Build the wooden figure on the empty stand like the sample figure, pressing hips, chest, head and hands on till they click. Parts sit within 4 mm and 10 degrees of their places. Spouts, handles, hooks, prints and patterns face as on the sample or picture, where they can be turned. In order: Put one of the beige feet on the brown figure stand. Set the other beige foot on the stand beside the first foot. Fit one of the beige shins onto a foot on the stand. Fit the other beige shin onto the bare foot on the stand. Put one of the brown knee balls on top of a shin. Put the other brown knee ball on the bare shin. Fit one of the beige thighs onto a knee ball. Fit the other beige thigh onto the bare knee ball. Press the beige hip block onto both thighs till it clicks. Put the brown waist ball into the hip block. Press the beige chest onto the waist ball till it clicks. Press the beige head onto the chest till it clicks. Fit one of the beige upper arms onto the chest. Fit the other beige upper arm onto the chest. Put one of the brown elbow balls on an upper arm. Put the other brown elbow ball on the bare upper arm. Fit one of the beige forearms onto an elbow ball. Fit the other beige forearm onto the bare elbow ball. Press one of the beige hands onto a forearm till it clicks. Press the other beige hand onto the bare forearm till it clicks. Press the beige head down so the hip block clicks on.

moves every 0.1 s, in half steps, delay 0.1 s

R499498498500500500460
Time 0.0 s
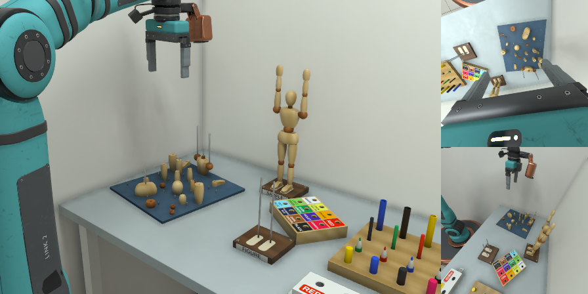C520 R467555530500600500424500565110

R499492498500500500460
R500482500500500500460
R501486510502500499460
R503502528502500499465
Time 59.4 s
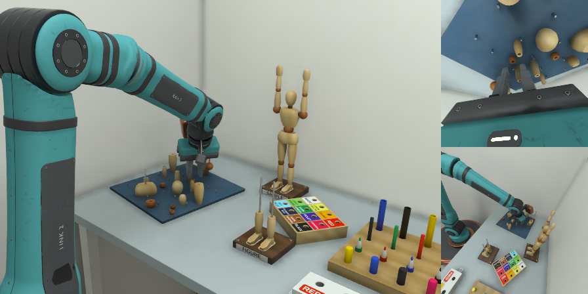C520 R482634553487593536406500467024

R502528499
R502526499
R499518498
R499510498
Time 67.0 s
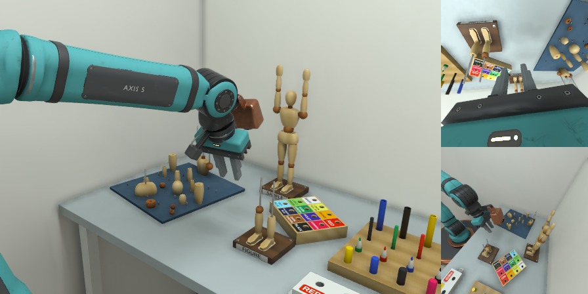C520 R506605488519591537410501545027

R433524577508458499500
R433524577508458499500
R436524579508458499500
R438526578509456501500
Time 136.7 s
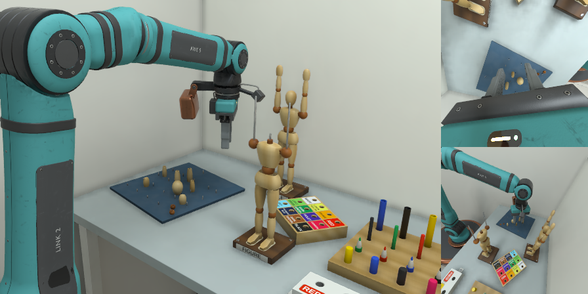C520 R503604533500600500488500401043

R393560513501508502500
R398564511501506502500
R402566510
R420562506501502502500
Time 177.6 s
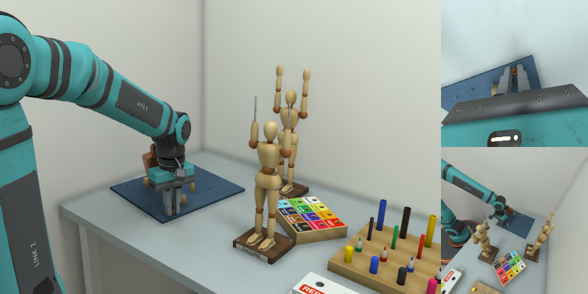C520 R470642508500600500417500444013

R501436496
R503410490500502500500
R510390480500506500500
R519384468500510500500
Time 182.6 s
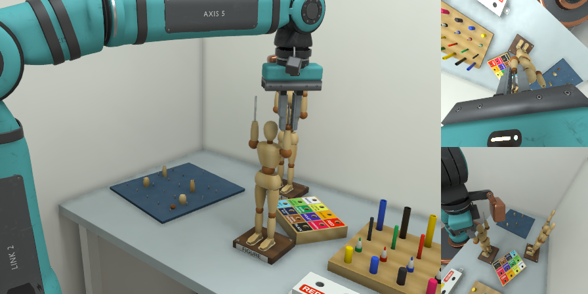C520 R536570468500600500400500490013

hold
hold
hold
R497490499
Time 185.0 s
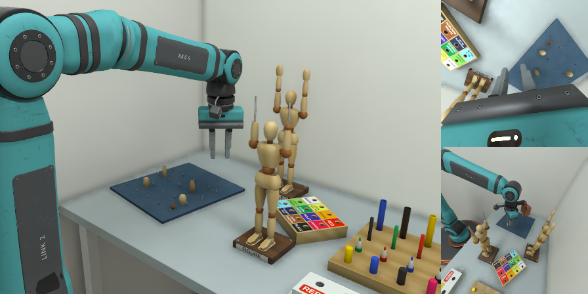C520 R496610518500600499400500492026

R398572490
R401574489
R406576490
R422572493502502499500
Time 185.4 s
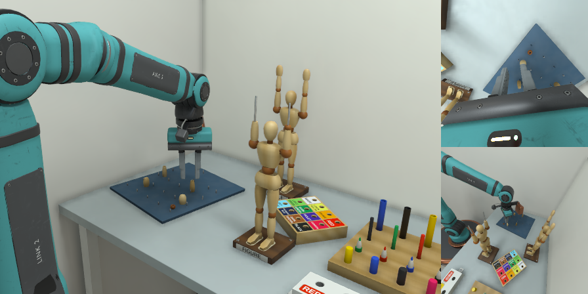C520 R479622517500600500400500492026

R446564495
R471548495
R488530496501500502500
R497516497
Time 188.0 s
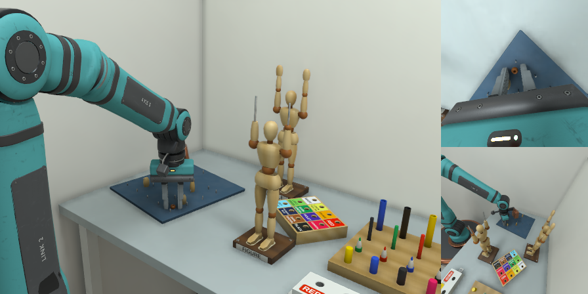C520 R470642516500600500400500493026

hold
R499498498500500500474
hold
hold
hold
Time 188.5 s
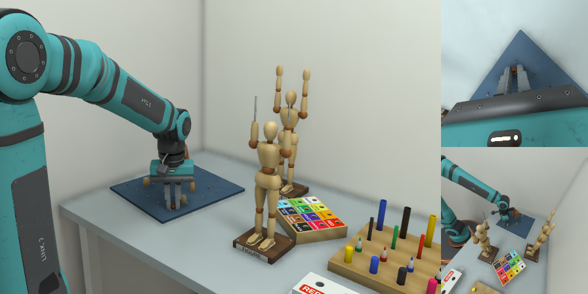C520 R470642516500600500400500493013

R499494498
R499482498
R499464498
R501436497
R504410494
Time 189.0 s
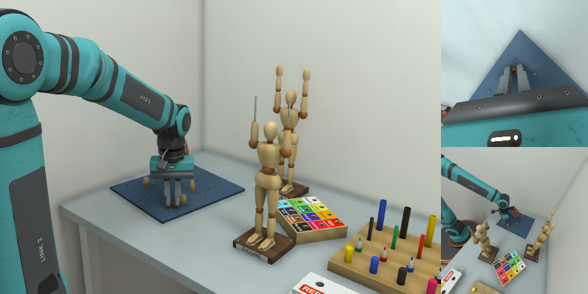C520 R470638516500600500400500493013

R511392490
R518382485
R527382480
R532384476500498500500
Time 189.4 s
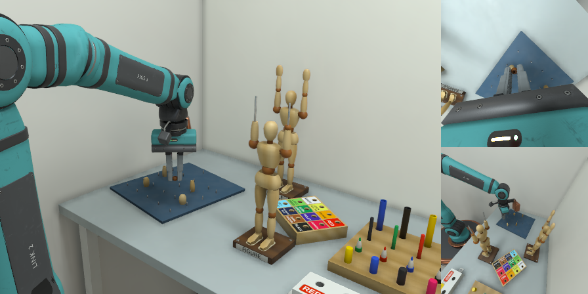C520 R473618514500600501400500493013

R538386470
R545390466
R552394461
R558398459
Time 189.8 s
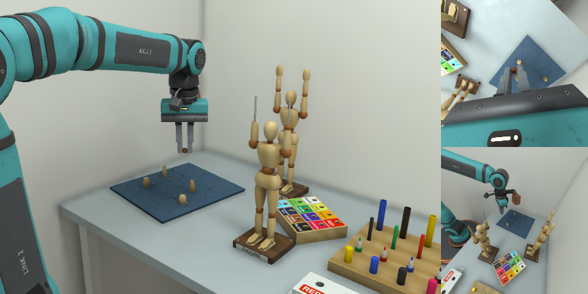C520 R480597508500600501400500492013

R561404456497498499500
R565408455
R568410452
R571412448
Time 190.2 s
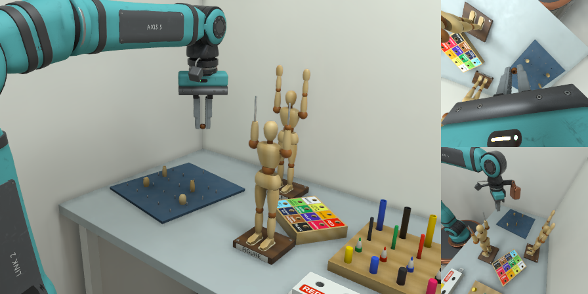C520 R494577499500600500400500491013

R573414448500500500500
R573416448
R573418448
R571420448499498498500
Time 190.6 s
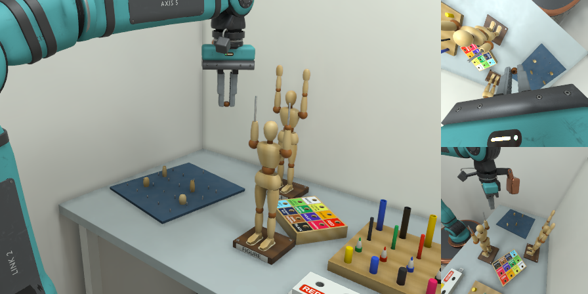C520 R506563491499600501400500491013

R566432452
R556450460
R537480473
R520502483
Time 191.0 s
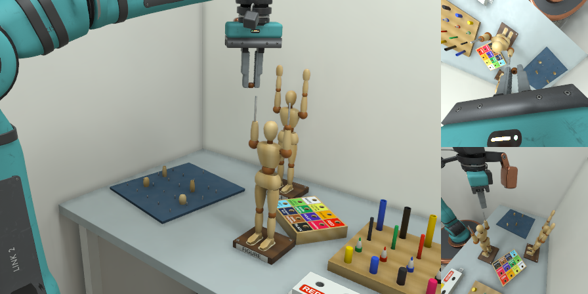C520 R518551482500600501400500490013

R506514492
R501514497
R498510501
hold
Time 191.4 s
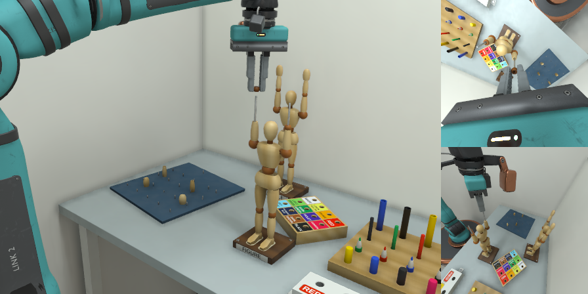C520 R520553481500600500401500490013

R497500499
hold
hold
R497504499
R498510501
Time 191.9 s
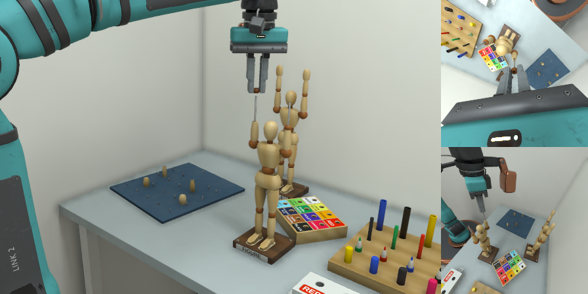C520 R520554481500600500400500490013

R498514501
R497518499
R499532498
R499546498500500500500
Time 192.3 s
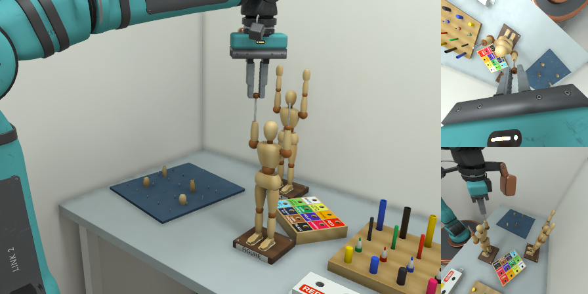C520 R520557481500600500400500490013

R499554498
R497552499
R497540499
R497526499
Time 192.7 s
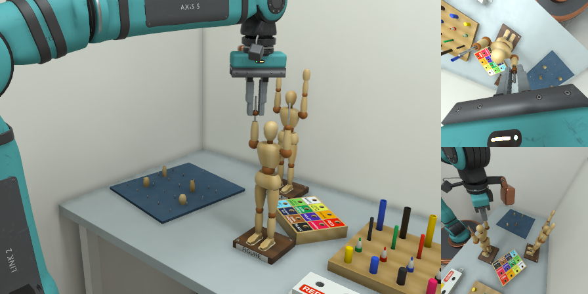C520 R520567481500600500400500490013

hold
hold
hold
R499498498500500500514
hold
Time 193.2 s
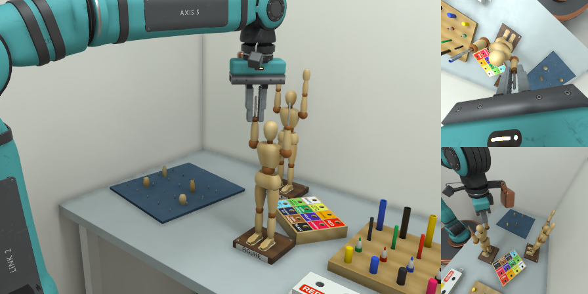C520 R520570481500600500400500490013

hold
hold
R497496499
R497482499
R498470501
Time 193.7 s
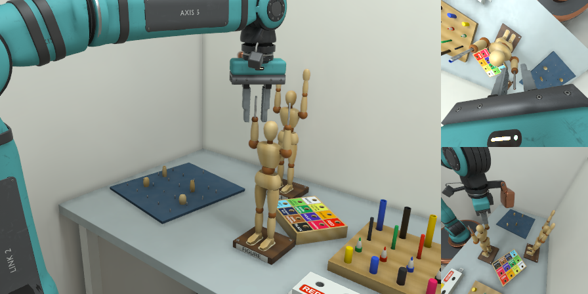C520 R520570481500600500400500490027

R498466507
R496478520
R494504544500504500500
R491530566500508500500
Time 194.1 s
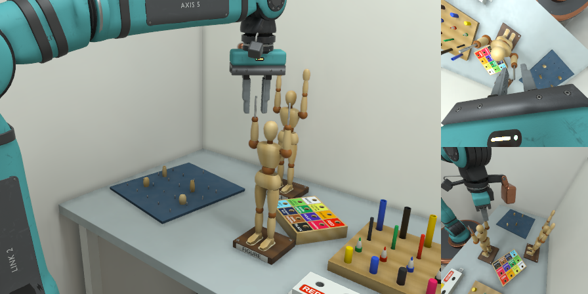C520 R520565483500600500400500490027

R489554586500514500500
R486568596500518500500
R483574599500522500500
R478578596502522499500
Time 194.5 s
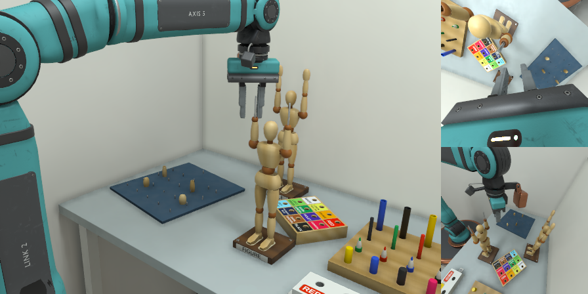C520 R518574498500600500400500498027

R470580592502522499500
R460580587502524499500
R450580582500524500500
R442582577502524499500
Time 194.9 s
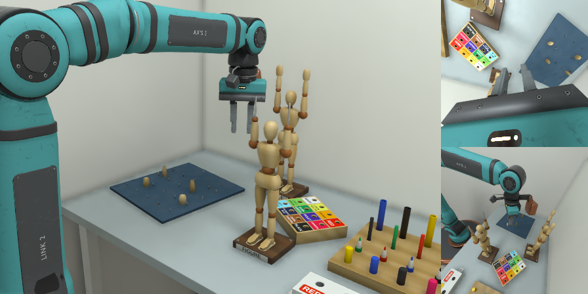C520 R513589516500600500401500513027

R433580569503522501500
R426580561503522501500
R420578557502522499500
R416580552502524499500
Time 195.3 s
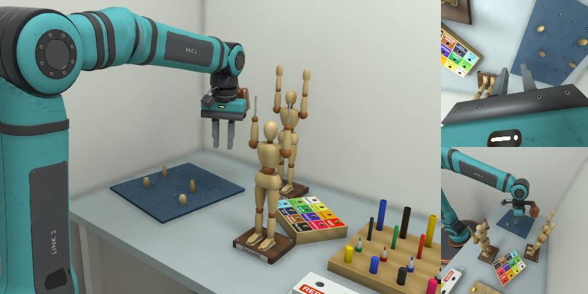C520 R499607531500600500405500530027

R417582549500522500500
R426582544501518502500
R443576532501510502500
R462564519503506501500
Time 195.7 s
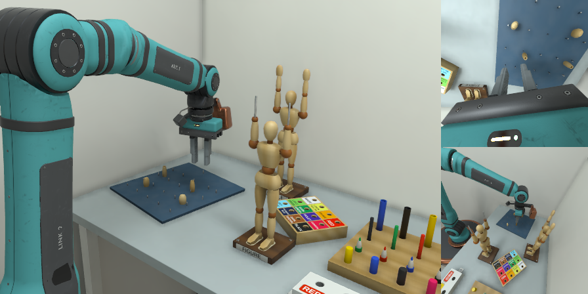C520 R486621540500600499409501541027

R482544508
R494526502
R499510498
R501504497
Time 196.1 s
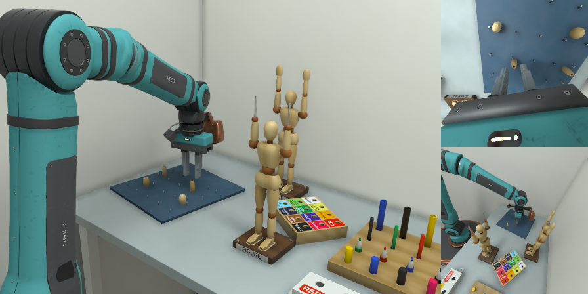C520 R481631543500600500410500544027

hold
hold
hold
R499510498
R499524498
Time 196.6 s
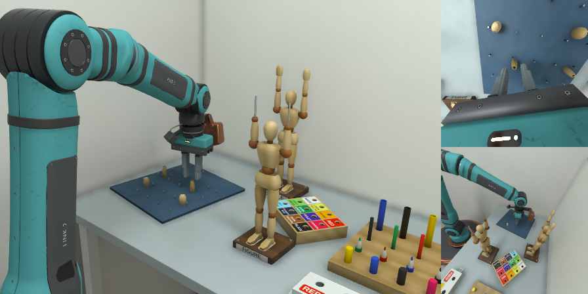C520 R481632543500600500410500544027

R499538498
R499540496
R499532496
R501518497
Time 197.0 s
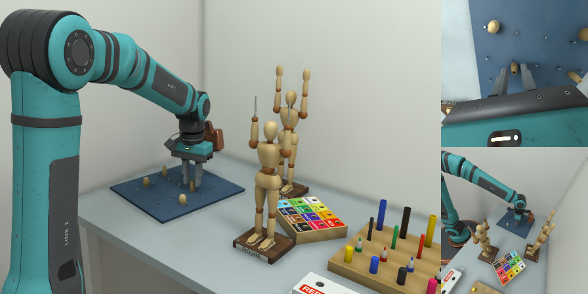C520 R481639542500600500410500544027

hold
R501502497
R499500498
hold
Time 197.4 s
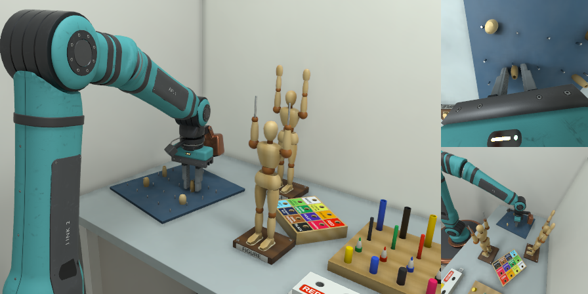C520 R481641542500600500410500544027

hold
hold
R499496498500500500473
hold
hold
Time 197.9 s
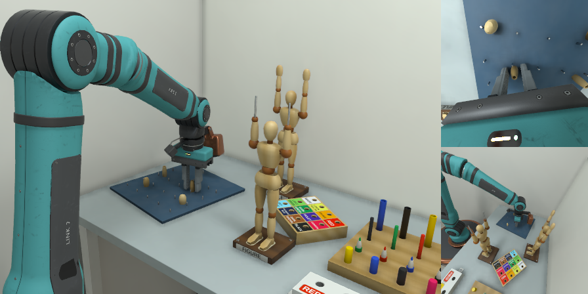C520 R481641543500600500410500544019

hold
R499490498
R499474498
R503458495
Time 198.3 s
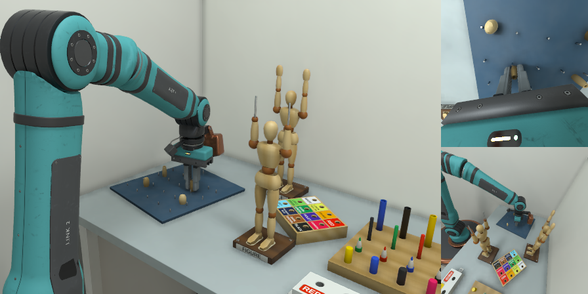C520 R481639543500600500410500544013

R508446493
R522436484
R542426473500504500500
R560416459500508500500
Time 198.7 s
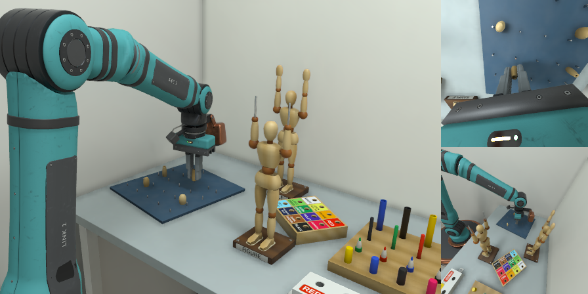C520 R484630541500600500410500544013

R571412453500512500500
R576414449499514498500
R578414448499514498500
R577416447497516499500
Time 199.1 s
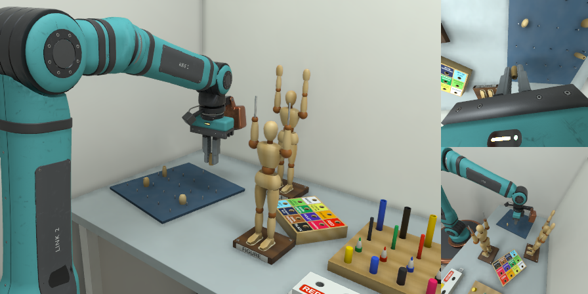C520 R497614532500600501414500551013

R576416443498516501500
R572416440500516500500
R567414437499516498500
R562414433499516498500
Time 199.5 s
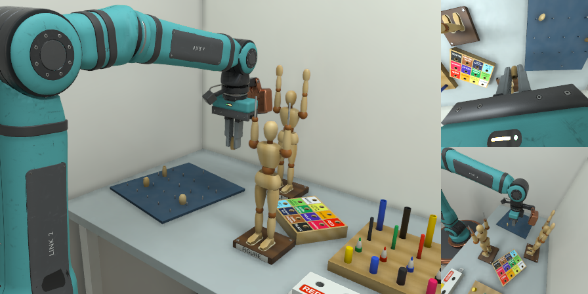C520 R513596520500600501420499561013

R559414430499516498500
R553414425500516500500
R547414421498516501500
R542414418497516499500
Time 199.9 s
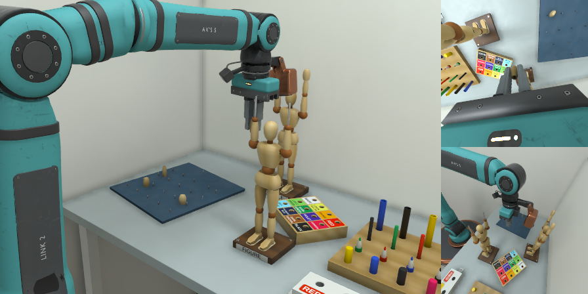C520 R523580506499600501427499569013

R537416416497516499500
R531416411499516498500
R528416408500516500500
R526418407500514500500
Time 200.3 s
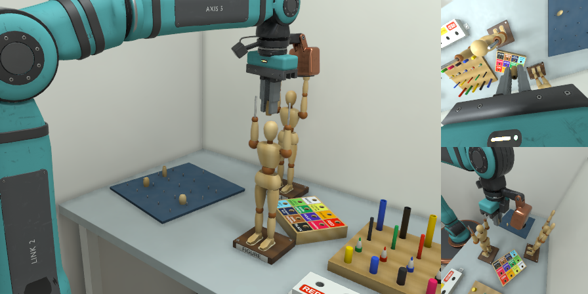C520 R529567492500600501434500575013

R526422407498514501500
R523430412497510499500
R519442420497508499500
R515464438
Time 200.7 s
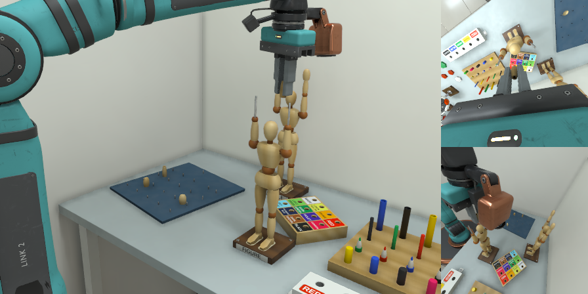C520 R534552475500600500441500580013

R510492461
R504510480
R499516492
R499512496
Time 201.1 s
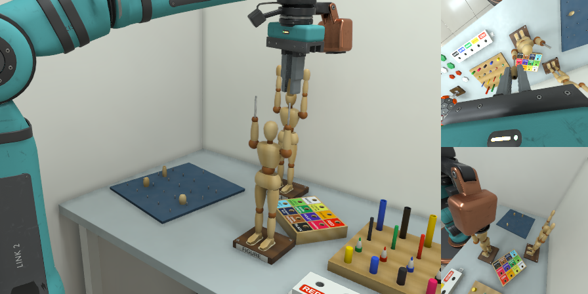C520 R536551468500600500442500581013

R497508499
hold
hold
hold
hold
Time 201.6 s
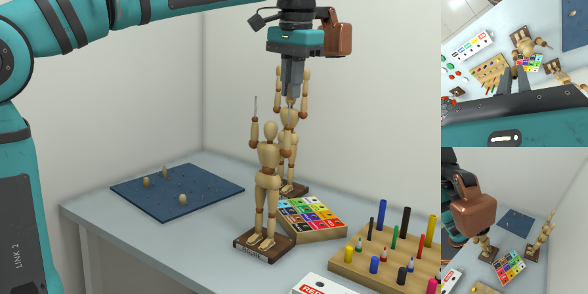C520 R536553468500600500442500581013

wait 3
R496504501
R496510501
R498512501
R498514501502500499500
R498524501
